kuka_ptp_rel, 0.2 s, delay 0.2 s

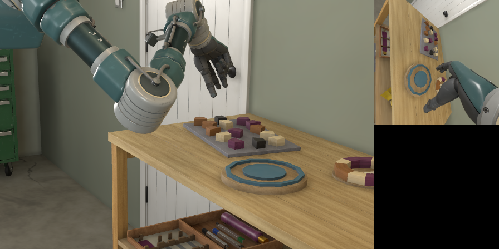R joints 37 40 -39 124 41 -79 -9, 510 -90 265, 32 -21 -92, 55 84 0, 96, tips 15 -12 123, 24 105 124, 6 106 125, -10 40 66, -22 39 60. Torso joints 901. Base. Camera -99 -1464 565, 35 90 -25, 93 -36 2

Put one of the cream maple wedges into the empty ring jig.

PTP_REL {A1 -0.07, A2 0.12, A3 0.10, A4 -0.02, A5 0.12, A6 0.12, A7 -0.08}
SET_base({forward 12.7, left 41.0, turn_left -0.37})
